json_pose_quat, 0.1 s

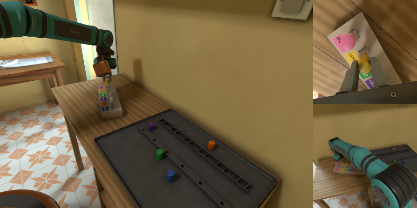R 728 245 874, 0 0 -100, 73 -68 0, 23. Camera 289 -605 1278, 60 61 -51, 73 -68 5
{"arm": {"position": [0.728, 0.245, 0.874], "rotation": [0.000, -0.917, -0.399, 0.000], "gripper": 0.023}}

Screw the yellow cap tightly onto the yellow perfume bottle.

{"arm": {"rotation": [0.000, -0.956, -0.292, 0.000], "gripper": 0.038}}
